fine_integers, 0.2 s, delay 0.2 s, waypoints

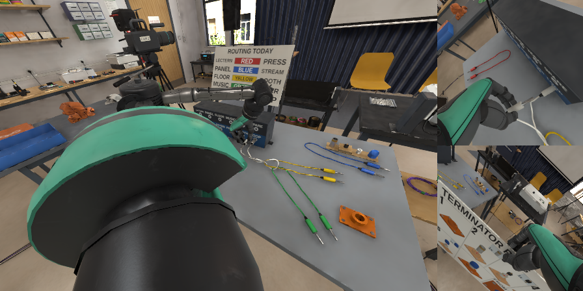R 582 -330 372, -6 0 -100, 71 70 -4, 0, tips 16 40 125, 21 53 126, 5 51 123, -12 48 122, -27 48 108. L 319 498 107, 16 -18 -97, 55 -80 24, 9, tips 15 -34 125, 23 -58 126, 6 -59 126, -10 -43 56, -22 -42 51. Base. Head 69 37. Camera 72 81 480, 23 74 -63, 93 -36 -9
58196,-33023,37243,-11921,-28434,365,0,1601,4039,12466,2104,5301,12627,480,5099,12334,-1240,4812,12173,-2686,4813,10821,31867,49836,10673,27876,8636,1545,931,1460,-3398,12460,2300,-5775,12574,555,-5882,12552,-995,-4320,5611,-2176,-4178,5072,0,0,0,12037,6517

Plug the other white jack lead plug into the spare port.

58151,-33037,37345,-11881,-28428,428,2,1684,7412,10755,1877,2880,11433,494,4381,11933,-1167,4462,11994,-2735,4923,10956,33062,50902,10632,27711,8551,1585,0,1790,-5424,11749,2184,-4674,12133,526,-4956,12151,-1012,-4304,5589,-2137,-4178,5065,-2,-10,-3,12026,6512
